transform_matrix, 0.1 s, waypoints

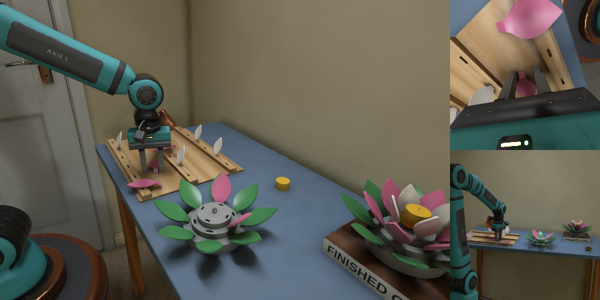R 461 -127 22, 0 0 -100, -91 40 0, 35. Camera 204 -792 406, 56 71 -42, 79 -61 2
matrix: -0.405 -0.914 -0.003 0.461 -0.914 0.405 -0.002 -0.127 0.003 0.002 -1.000 0.022; gripper: 0.035

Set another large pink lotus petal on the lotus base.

matrix: -0.404 -0.915 -0.002 0.466 -0.915 0.404 -0.002 -0.122 0.003 0.001 -1.000 0.043; gripper: 0.056
